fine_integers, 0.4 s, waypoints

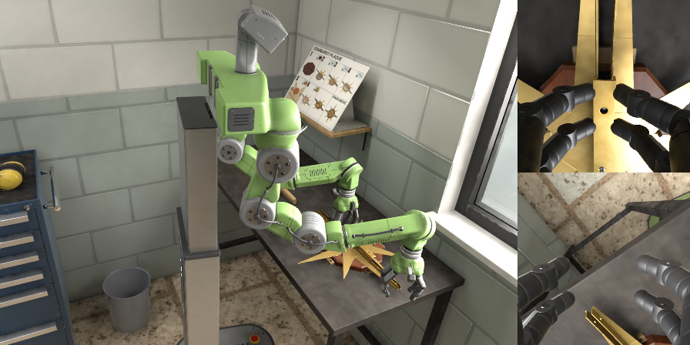R 470 -326 920, 0 0 -100, -92 39 1, 58, tips 19 -37 147, 18 37 147, -18 37 146, -18 -37 146. L 462 71 880, 2 -6 -100, 98 20 1, 14, tips 18 15 145, 18 -15 146, -18 -15 146, -18 15 146. Base. Camera -239 -1169 1864, 24 84 -48, 97 -24 5
47042,-32589,92020,17309,-26211,-93,5762,1851,-3697,14658,1842,3664,14651,-1842,3707,14615,-1842,-3660,14628,46241,7074,87958,19487,23971,-455,1354,1848,1475,14549,1842,-1479,14559,-1842,-1472,14558,-1842,1482,14582,0,0,0

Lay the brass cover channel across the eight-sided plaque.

47020,-32585,92014,17309,-26211,-90,5798,1851,-3659,14658,1842,3647,14652,-1842,3689,14617,-1842,-3649,14631,46221,7176,87069,19509,24003,-537,0,1848,136,14009,1842,424,13760,-1842,710,13473,-1842,-608,13644,-12,17,0
